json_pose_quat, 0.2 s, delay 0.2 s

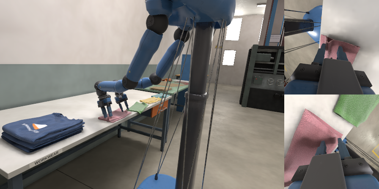R 462 -103 839, -28 -24 -93, -59 -72 37, 38. L 465 109 839, -38 0 -93, 93 2 -38, 38. Base. Camera -318 1075 1266, 46 -86 -20, -87 -48 7
{"right": {"position": [0.462, -0.103, 0.839], "rotation": [0.166, 0.922, -0.338, -0.091], "gripper": 0.038}, "left": {"position": [0.465, 0.109, 0.839], "rotation": [0.137, -0.686, -0.702, 0.135], "gripper": 0.038}, "base": [0.000, 0.000, 0.000]}

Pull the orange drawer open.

{"right": {"position": [0.466, -0.101, 0.856], "rotation": [0.158, 0.922, -0.341, -0.088]}, "left": {"position": [0.470, 0.109, 0.857], "rotation": [0.125, -0.700, -0.692, 0.127]}}
